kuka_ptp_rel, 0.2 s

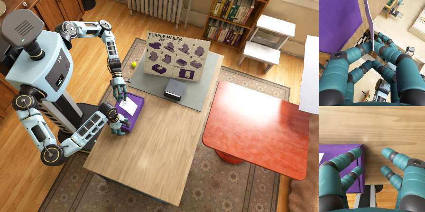R joints 74 48 -78 112 -113 90 -18, 472 -168 939, 24 -4 -97, -17 -98 0, 31, tips 18 -24 131, 19 24 131, -19 24 131, -19 -24 131. L joints 35 52 -58 126 -118 27 22, 422 -3 970, 38 -85 -37, 56 -10 82, 0, tips 19 5 130, 19 -5 130, -19 -4 130, -19 6 130. Torso joints 691. Base. Camera 702 -524 2094, -4 43 -90, 98 20 5

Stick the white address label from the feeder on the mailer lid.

R: GRIP(32.4)
